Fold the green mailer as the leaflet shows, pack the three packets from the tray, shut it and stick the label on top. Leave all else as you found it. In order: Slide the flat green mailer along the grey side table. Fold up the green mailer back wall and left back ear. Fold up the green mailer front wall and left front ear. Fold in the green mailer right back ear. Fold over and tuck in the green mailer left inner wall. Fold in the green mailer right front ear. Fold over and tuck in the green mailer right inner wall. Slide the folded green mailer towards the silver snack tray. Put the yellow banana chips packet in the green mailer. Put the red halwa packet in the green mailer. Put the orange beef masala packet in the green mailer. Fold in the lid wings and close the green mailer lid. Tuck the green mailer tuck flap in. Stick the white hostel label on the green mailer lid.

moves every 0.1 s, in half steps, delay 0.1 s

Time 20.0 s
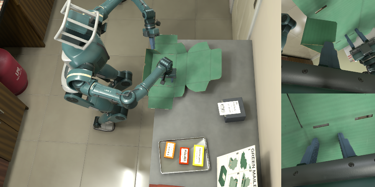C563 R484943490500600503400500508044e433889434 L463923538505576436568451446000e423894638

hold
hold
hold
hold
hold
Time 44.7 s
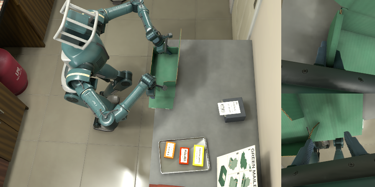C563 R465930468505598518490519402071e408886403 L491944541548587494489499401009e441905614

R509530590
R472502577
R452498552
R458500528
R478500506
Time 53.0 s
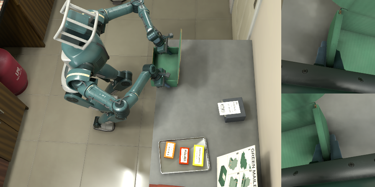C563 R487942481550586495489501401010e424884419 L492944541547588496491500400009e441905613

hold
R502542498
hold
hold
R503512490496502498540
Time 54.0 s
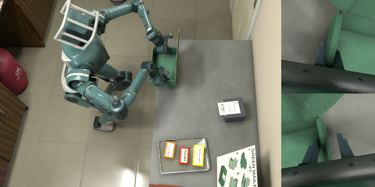C563 R485929479549587493488499401044e421879417 L492944541548587494489499401009e441905614

R472436458e457470465
R468466428500502500500
R466490410504516504500
R470502406511532507500
R478510405515544509500
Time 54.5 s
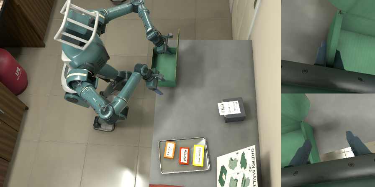C563 R477917463547588492480502402079e409874407 L492944541548587494489500401009e441905614

R488512403517550511500
R500514402517554511500
R512516401517554511500
R516520402517554511500
R518518402515554511500e489506493
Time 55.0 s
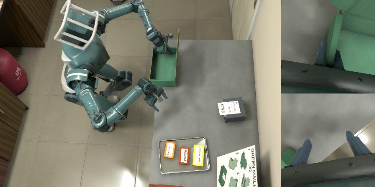C563 R476920437534593488438513423079e399880399 L492944541548587494489499401009e441905614

R520518404515554511500e498502498
R520516404517554511500e500502500
R518520402517554511500
R520516402515554509500
R520516404515554509500
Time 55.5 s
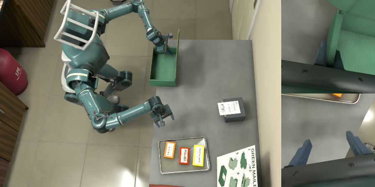C563 R481925411518598490408514464079e398881398 L492944541548587494489500401009e441905614

R518516404517554509500
R516516408515550509500
R517514414513546509500
R515508441508534505500
R508504471504516502500
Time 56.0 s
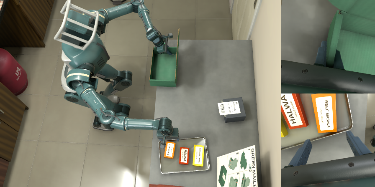C563 R485929387507600499401507510079e408883404 L492944541548587494489500401009e441905614

L502506502
hold
hold
B504498500
B515494500
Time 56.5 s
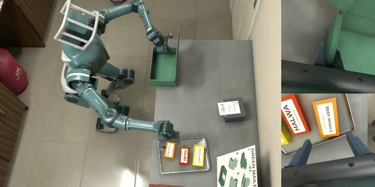C563 R486929385507600500401507514079e411884406 L492944541548587494489500401009e441905614

B530489500
B543485500
B552481500
B555479500
B554480500
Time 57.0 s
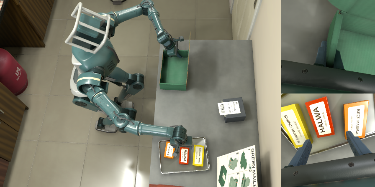C563 R505929376507600500401507514079e427884398 L510944532547588494488500401009e457905607

B548482499
B538486499
B525491500
B511496500
hold
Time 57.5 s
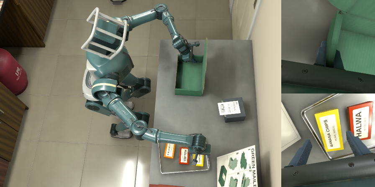C563 R525930367507600500401506514079e449884388 L531944523547588494488500401009e479905596

hold
hold
hold
hold
R496512504500500500491 L500500500500500500500
R493524509498500500500
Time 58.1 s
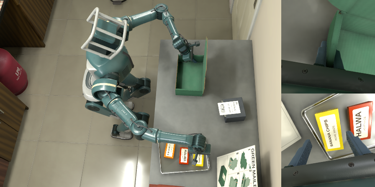C563 R524930367507600500401507514079e449884388 L531944523548588494489500401009e479905596

R495532506
R500536502
R504542500
R502544500
R502528500
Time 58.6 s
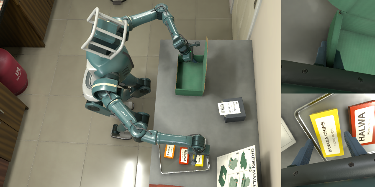C563 R524938368507600499401507514070e447887386 L531944523548588494489500401009e480905596

hold
hold
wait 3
R498500500
hold
R498500500
